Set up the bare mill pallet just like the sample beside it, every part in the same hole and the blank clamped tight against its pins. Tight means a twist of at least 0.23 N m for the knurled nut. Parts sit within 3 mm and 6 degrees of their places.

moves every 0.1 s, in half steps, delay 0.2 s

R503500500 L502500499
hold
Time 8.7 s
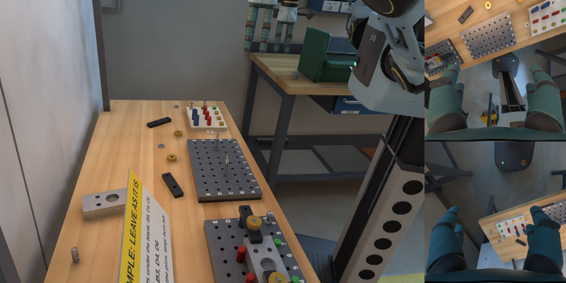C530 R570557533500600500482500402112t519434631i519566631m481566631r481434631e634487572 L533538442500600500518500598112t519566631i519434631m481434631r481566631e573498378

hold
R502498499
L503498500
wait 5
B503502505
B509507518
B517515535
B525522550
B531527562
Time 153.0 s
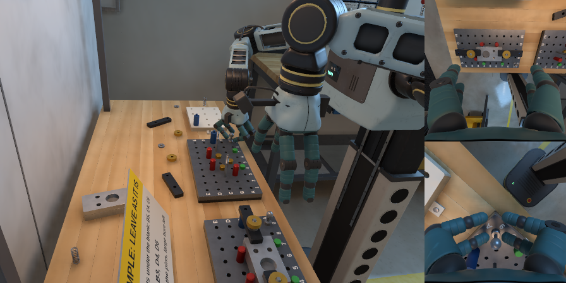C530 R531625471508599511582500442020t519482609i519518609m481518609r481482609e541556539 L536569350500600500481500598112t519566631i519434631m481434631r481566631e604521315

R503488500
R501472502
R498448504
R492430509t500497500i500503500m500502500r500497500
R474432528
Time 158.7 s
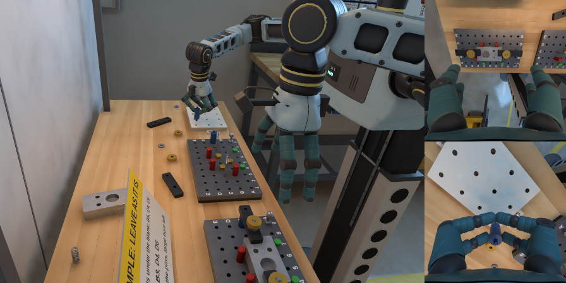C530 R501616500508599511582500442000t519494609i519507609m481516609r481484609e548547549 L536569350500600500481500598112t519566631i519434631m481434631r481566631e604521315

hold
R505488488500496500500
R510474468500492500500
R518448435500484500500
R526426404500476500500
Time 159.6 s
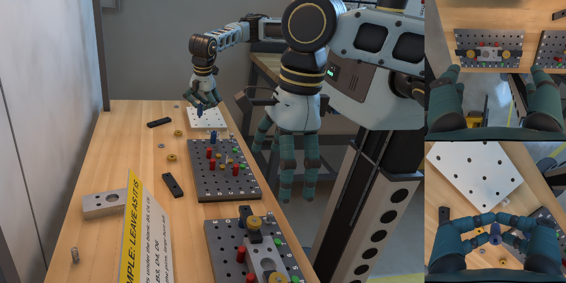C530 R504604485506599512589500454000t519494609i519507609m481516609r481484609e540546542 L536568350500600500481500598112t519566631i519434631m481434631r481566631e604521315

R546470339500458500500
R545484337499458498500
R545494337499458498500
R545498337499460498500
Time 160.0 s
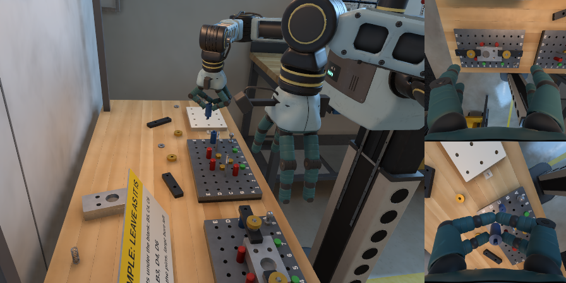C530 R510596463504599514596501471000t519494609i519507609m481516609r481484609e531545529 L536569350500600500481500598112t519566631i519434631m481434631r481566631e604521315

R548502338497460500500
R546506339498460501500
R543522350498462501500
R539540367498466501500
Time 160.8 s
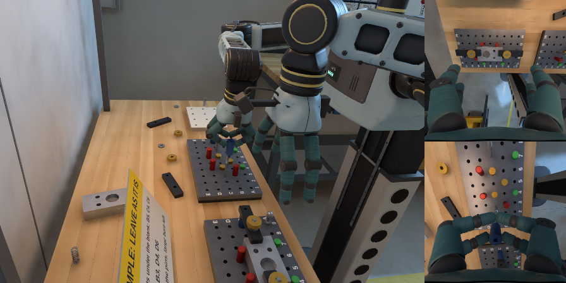C530 R523602414499599515599499513000t519494609i519507609m481516609r481484609e526548482 L536569349500600500481500598112t519566631i519434631m481434631r481566631e604521315

R500572497
R501552502
R503530503
Rt500500499
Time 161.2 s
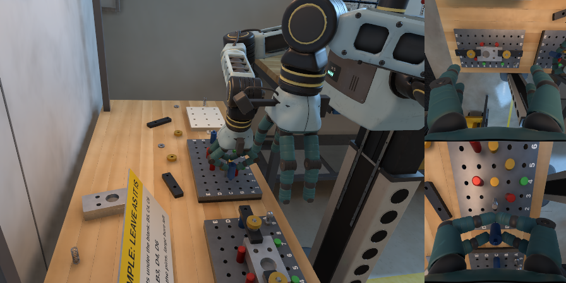C530 R523614411498599515599499517000t519494609i519507609m481516609r481484609e527552479 L536569350500600500481500598112t519566631i519434631m481434631r481566631e604520315

hold
R500502503
hold
Rt500502500
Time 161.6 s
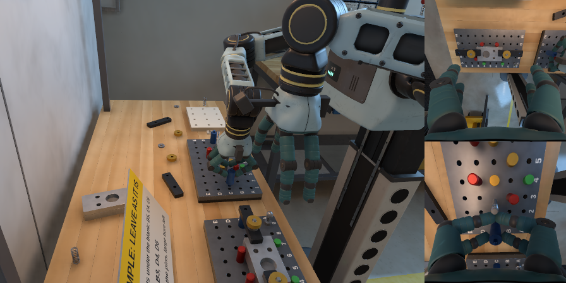C530 R523617411498599514599500517000t519493608i519507609m481516609r481484609e528554480 L536569350500600500481500598112t519566631i519434631m481434631r481566631e604521315

hold
hold
Rt500501499
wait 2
R504500502
R504502499
R506504498
R505506496
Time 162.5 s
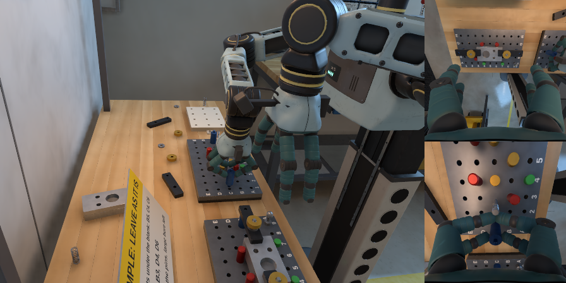C530 R523618411498599514599500517000t519494609i519507609m481516609r481484609e528554479 L536569350500600500481500598112t519566631i519434631m481434631r481566631e604521315

R503506497
R502506499
R501506502
hold
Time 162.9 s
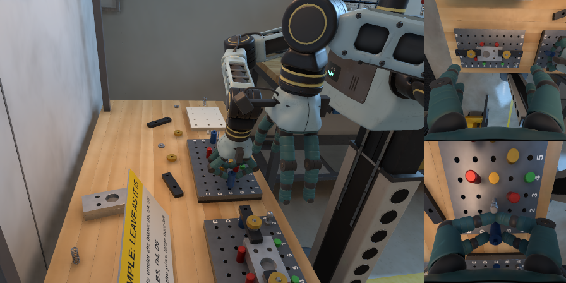C530 R524619410498599514599500517000t519494609i519507609m481516609r481484609e528555478 L536569350500600500481500598112t519566631i519434631m481434631r481566631e604521315

R503504503
Rt500500499
hold
hold
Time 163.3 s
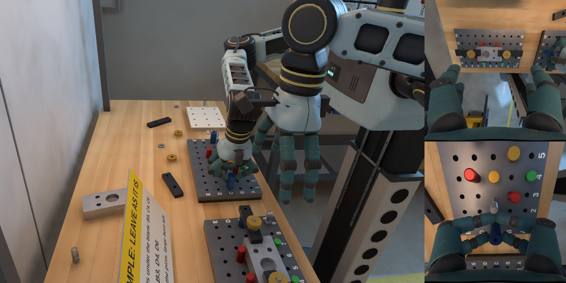C530 R524620410498599514599500517000t519494609i519507609m481516609r481484609e528555478 L536569350500600500481500598112t519566631i519434631m481434631r481566631e604521315

Ri500499499
Rt500501500
Rt500502500i500498499
R501502504
R500504503
R501508502
R501508502t500501499i500498499
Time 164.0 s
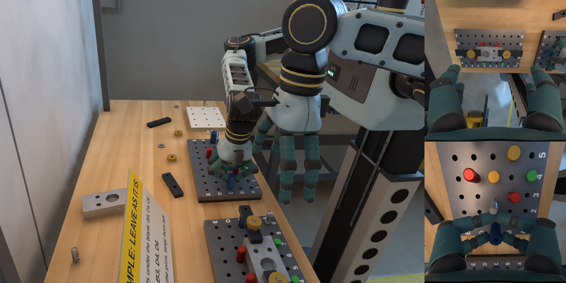C530 R524620410498599514599500517000t519494609i519507609m481516609r481484609e528555479 L536569350500600500481500598112t519566631i519434631m481434631r481566631e604521315

Rt500497500i500502500m500499499r500501499
R503504503t500490500i500509500m500502499r500498499
Rt500490500i500513500m500504500r500496500
Rt500489500r500496500
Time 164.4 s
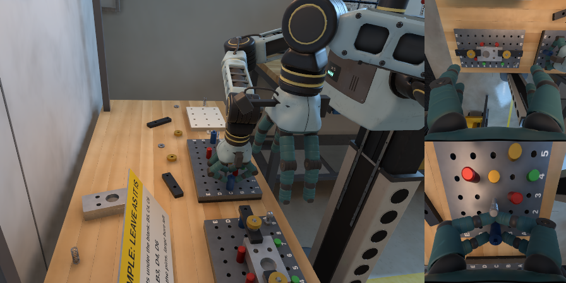C530 R524621410498599514599500517000t519492609i519508609m481517609r481484609e529556478 L536569350500600500481500598112t519566631i519434631m481434631r481566631e604521315

hold
hold
hold
hold
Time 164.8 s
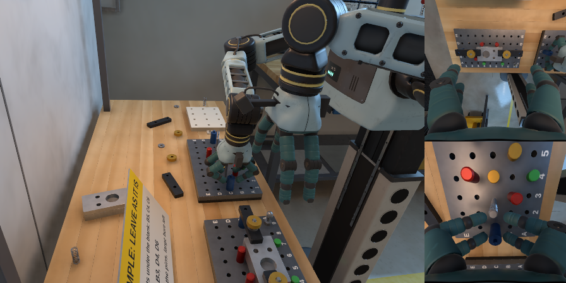C530 R524622410498599514599500517023t519480609i519520609m481520609r481480609e529556478 L536569350500600500481500598112t519566631i519434631m481434631r481566631e604521315

R501488502
R501472502
R500446506
R499422514500502500500m500499500r500501500
R497410537500508500500t500502499i500497498m500497498r500503498
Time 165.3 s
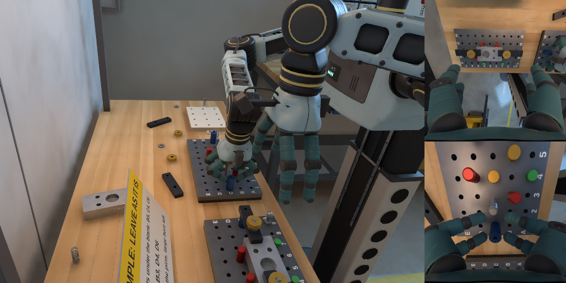C530 R524618410498599514599500517024t519480609i519520609m481520609r481479609e528554479 L536569350500600500481500598112t519566631i519434631m481434631r481566631e604521315

R495410565500514500500t500500501i500499500m500499500r500501500
R492430604500524500500t500502499i500497499m500497499r500503499
R485452636502530499500t500500501i500501501m500500501r500500501
R484474659502536499500t500502499i500498499m500498499r500502499
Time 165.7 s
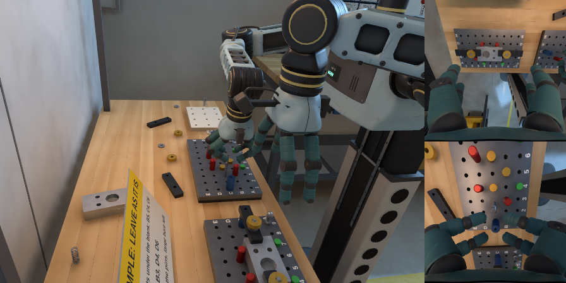C530 R523605418498599513599501511022t519480609i519519608m481519609r481481609e525549487 L536569350500600500481500598112t519566631i519434631m481434631r481566631e604521315

R483488670502538499500t500500501i500500501m500501501r500500501
R484496675502538499500
R485498676503538497500
R485500676503538497500
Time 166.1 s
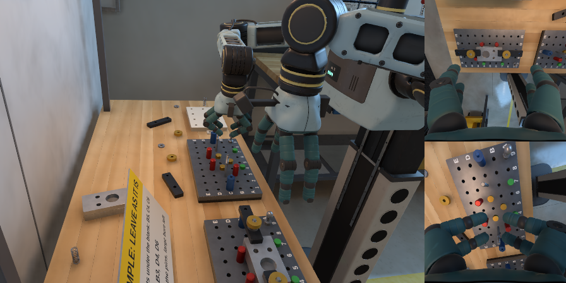C530 R520602439500599512600501494020t519481609i519518608m481518609r481482609e525548505 L536569350500600500481500598112t519566631i519434631m481434631r481566631e604521315

R485500676503540497500
R484500677502540499500
R484500677502540499500
R484500677502540499500
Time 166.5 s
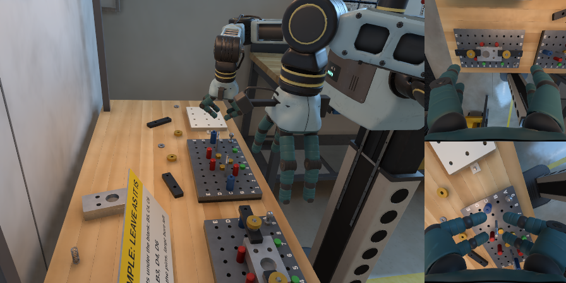C530 R517602469504599512596500472021t519481610i519518609m481519609r481482609e536546536 L536569350500600500481500598112t519566631i519434631m481434631r481566631e604521315

R485500676504540499500
R485500676504540499500
R485500676503538500500
R484500677502538499500
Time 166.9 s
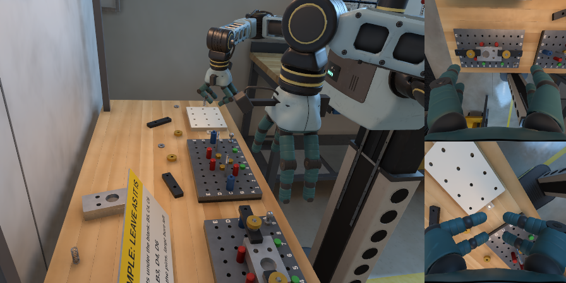C530 R515602493506599511589500454021t519481610i519518609m481519609r481482609e549544550 L536568350500600500481500598112t519566631i519434631m481434631r481566631e604521315

R485502676503538500500
R485510676503540500500
R484522675503540500500
R484544672503538500500
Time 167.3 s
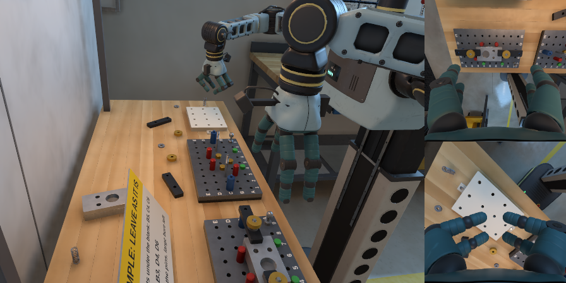C530 R512602519509599510578499437021t519481610i519518609m481519609r481482609e565540561 L536568350500600500481500598112t519566631i519434631m481434631r481566631e604521315

R483564662503536500500
R488580637501530502500
R493586606501522502500
R498572568503514503500
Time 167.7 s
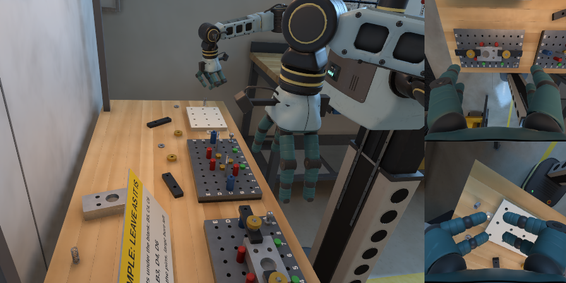C530 R509609545512599508563499423021t519481610i519518609m481519609r481482609e574538564 L536568350500600500481500598112t519566631i519434631m481434631r481566631e604521315

R502554536
R502532514
hold
hold
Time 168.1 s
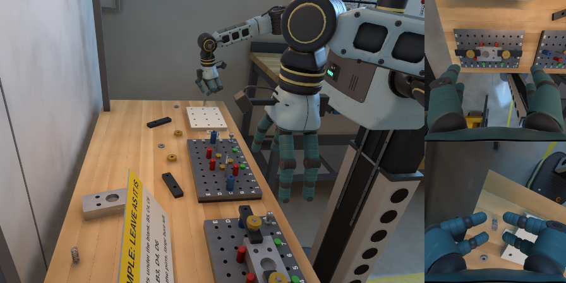C530 R508620556512599507557499418021t519481610i519518609m481519609r481482609e573539563 L536568350500600500481500598112t519566631i519434631m481434631r481566631e604521315

hold
R502498499500500500500
hold
hold
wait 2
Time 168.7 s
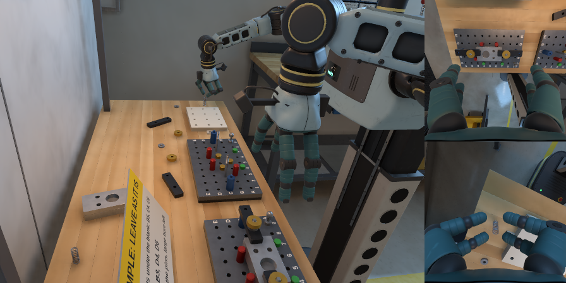C530 R508621556511599508557500418021t519481610i519518609m481519609r481482609e573539563 L536568350500600500481500598112t519566631i519434631m481434631r481566631e604521315

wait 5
R502504499
R500510497
R500520497
R500528497
R502528499
R503522500
